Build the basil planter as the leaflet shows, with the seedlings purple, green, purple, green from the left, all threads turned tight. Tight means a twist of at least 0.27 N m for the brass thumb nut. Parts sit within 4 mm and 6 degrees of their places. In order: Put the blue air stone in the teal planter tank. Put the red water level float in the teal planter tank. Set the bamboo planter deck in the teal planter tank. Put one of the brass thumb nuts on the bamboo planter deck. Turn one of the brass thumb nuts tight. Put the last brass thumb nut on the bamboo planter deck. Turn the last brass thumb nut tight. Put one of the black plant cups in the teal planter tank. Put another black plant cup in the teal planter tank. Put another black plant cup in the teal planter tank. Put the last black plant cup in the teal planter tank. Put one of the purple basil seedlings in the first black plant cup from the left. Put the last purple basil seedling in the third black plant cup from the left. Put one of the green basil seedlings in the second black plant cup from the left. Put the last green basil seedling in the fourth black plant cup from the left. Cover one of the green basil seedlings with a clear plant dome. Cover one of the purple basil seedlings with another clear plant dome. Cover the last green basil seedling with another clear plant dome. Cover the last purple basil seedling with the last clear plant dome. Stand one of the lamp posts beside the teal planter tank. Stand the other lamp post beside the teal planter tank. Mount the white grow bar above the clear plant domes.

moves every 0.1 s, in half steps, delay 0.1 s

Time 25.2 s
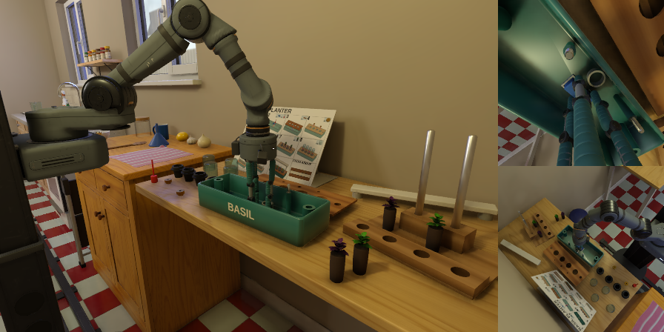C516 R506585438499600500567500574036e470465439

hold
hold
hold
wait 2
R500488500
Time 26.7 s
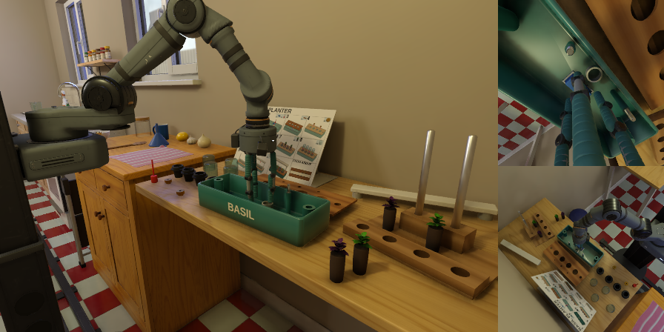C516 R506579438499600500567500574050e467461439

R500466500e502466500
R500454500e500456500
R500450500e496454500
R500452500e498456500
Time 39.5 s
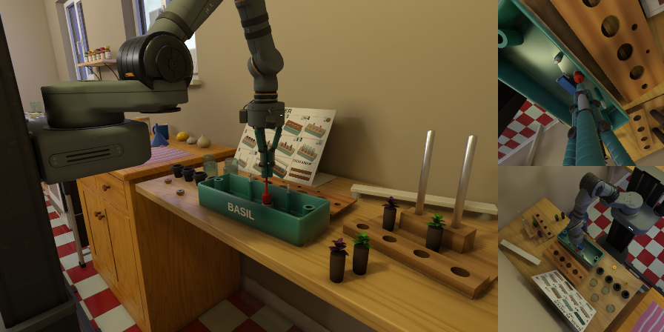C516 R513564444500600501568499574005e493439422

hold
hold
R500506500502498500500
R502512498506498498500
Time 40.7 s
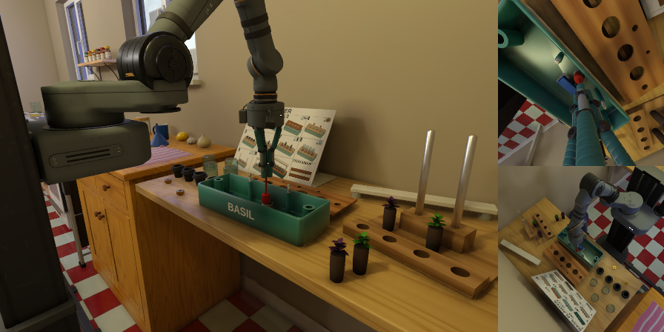C516 R513564444500600501567499574005e493439422

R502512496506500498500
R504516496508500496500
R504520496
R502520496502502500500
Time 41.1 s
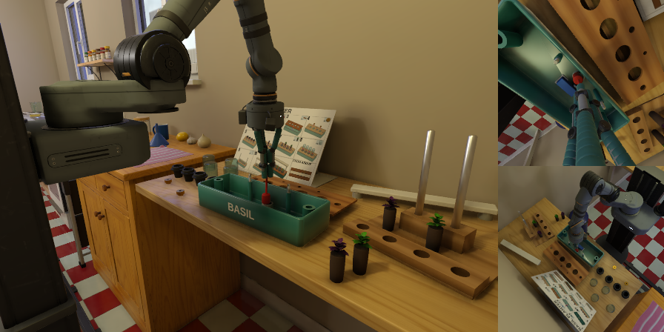C516 R513564444502600505567495574005e493439420

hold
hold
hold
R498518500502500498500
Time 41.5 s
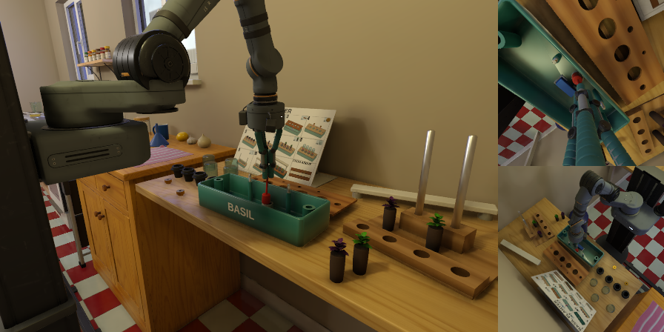C516 R514564444502600506567494574005e493439419

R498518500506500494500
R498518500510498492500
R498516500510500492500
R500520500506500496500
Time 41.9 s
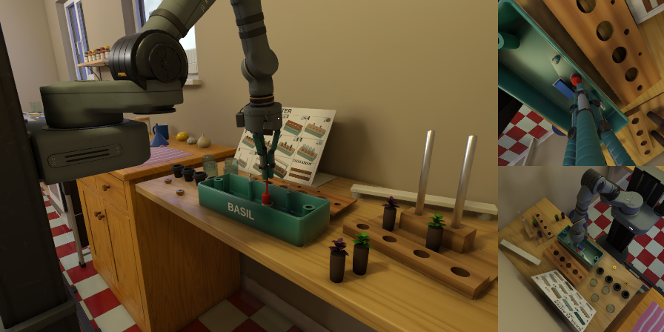C516 R513565444507599512567487573005e491438417

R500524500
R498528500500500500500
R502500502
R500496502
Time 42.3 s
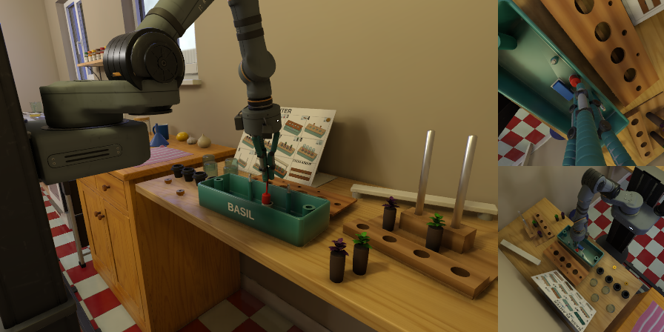C516 R513566443509599514566484573006e491439415

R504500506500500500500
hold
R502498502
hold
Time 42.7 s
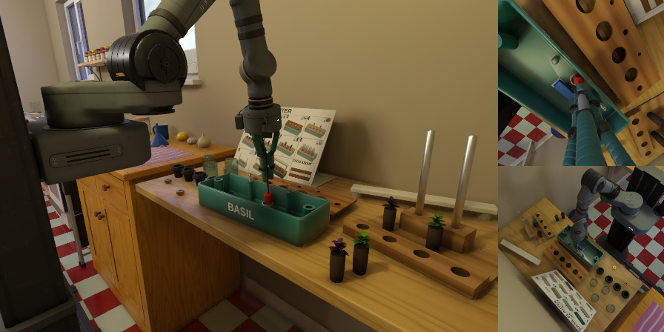C516 R513565444507599513567485573005e491439416

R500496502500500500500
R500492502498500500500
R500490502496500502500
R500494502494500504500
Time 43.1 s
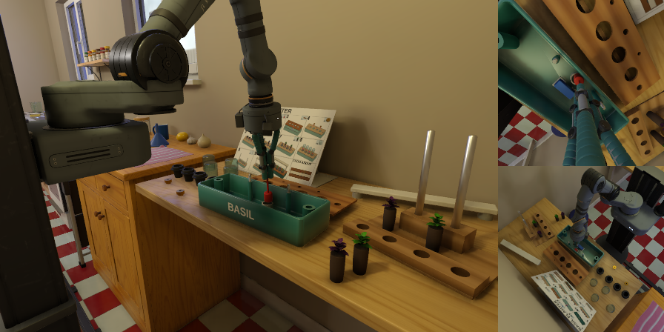C516 R513564444506599511567487573005e491437417

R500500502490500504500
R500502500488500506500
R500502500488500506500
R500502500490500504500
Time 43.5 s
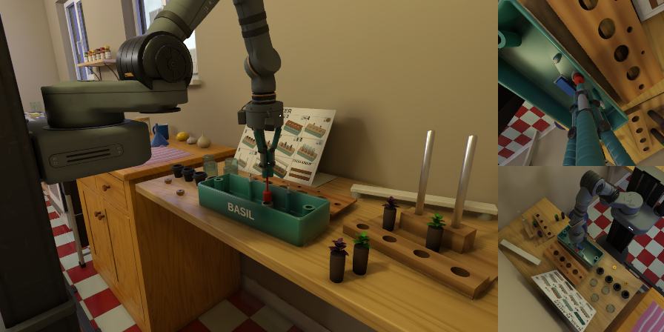C516 R513564444502600505567495574005e492437420

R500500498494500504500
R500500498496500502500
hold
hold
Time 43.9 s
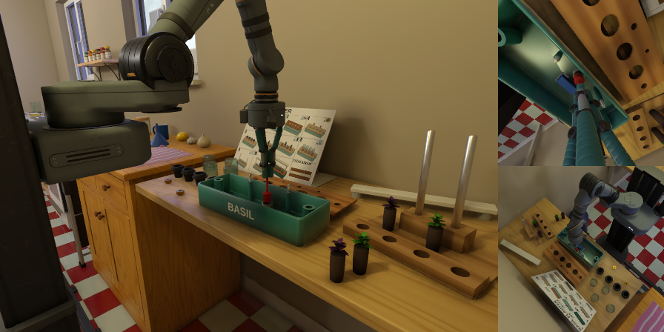C516 R513564444500600500567500574004e493438422

hold
R498502502504500498500
R500506502506500498500
R500508500506500498500
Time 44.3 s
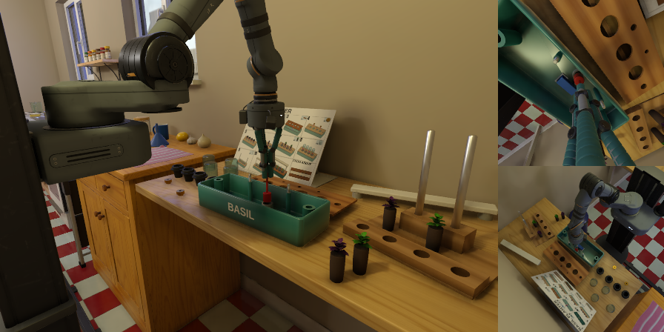C516 R513564444501600502567497574005e493438422

R500510500
R500510500
R500512500
R500512500
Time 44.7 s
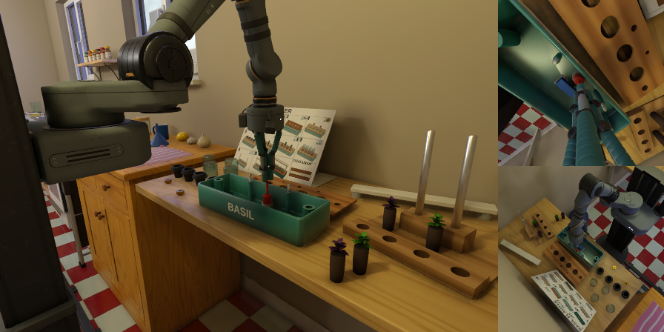C516 R513566444502600504567496574005e493439422

R500512500
R500510500
R500510500
hold
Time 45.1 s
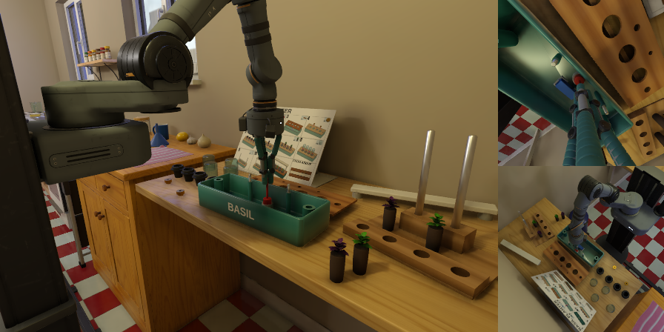C516 R513569444502600504567496574005e495441423

R500500500
hold
hold
hold
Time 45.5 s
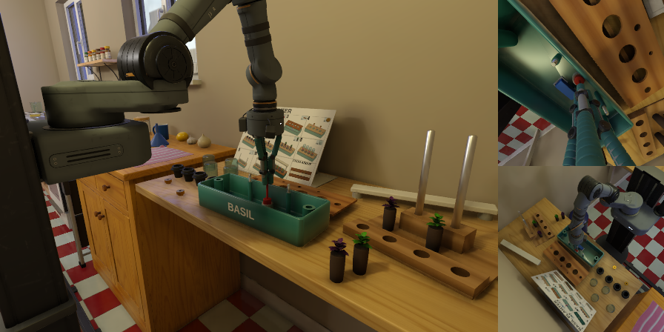C516 R513569444502600504567496574005e495441423

hold
hold
R500500500500500500516
hold
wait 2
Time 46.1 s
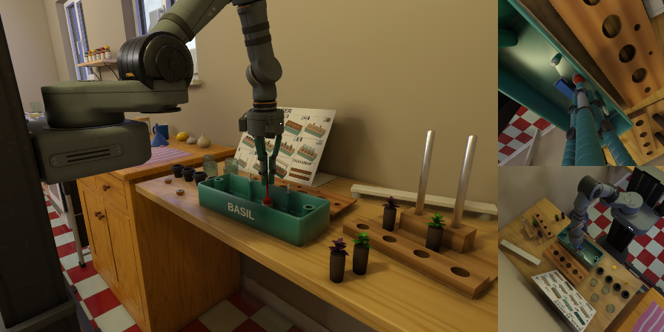C516 R513569444502600504567496574014e495441423

hold
hold
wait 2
R500478500
R502454500
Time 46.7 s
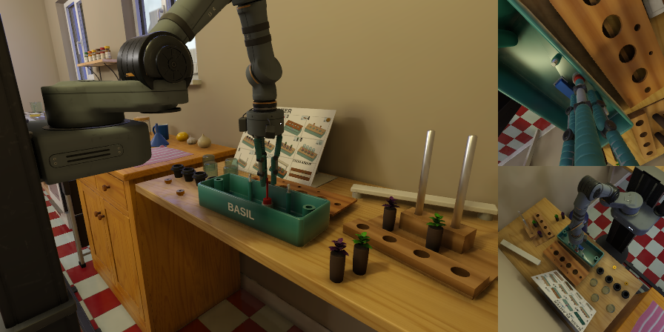C516 R513568444502600504567496574022e495441423

R510442510
R518444524500502500540
R526466534498502500540
R526492534498502502540
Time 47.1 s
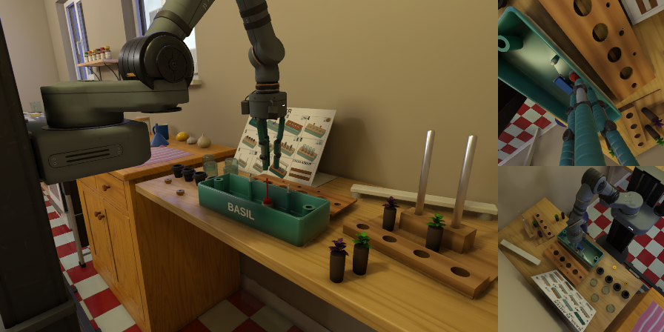C516 R517556448502600504568496573028e491435420

R524506532498502502540
R524514530498504500540
R532532540498504500540
R541552548498504500500
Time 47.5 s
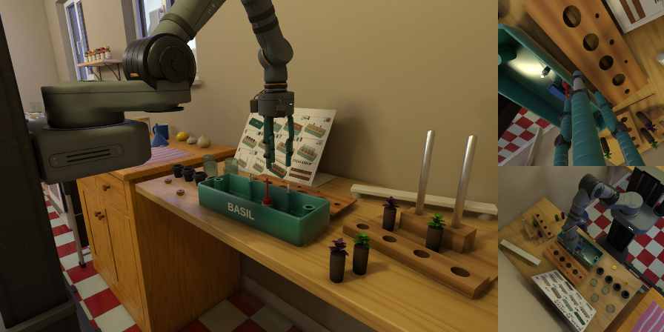C516 R523560455501600502570498572062e496441427

R535566542498502500500
R522570526
R510554512
R504534504
